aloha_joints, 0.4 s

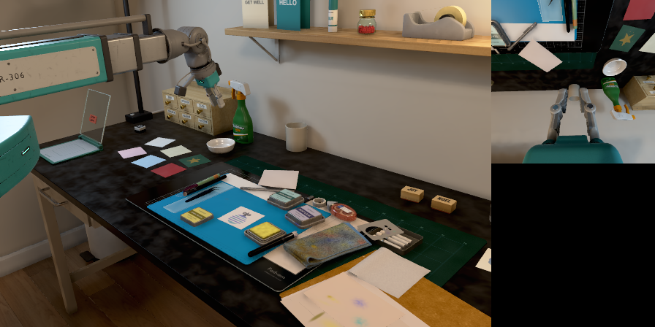R joints -51 64 64 -1 -68 3, 484 526 243, 25 29 -92, -74 67 1, 17. Torso joints 674. Camera 632 -720 570, -6 92 -38, 100 4 -5
[-0.884, 0.064, 0.064, -0.011, -1.179, 0.054, 0.24, 0.674]

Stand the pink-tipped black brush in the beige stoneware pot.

[-0.884, 0.064, 0.064, -0.011, -1.180, 0.054, 0.24, 0.626]
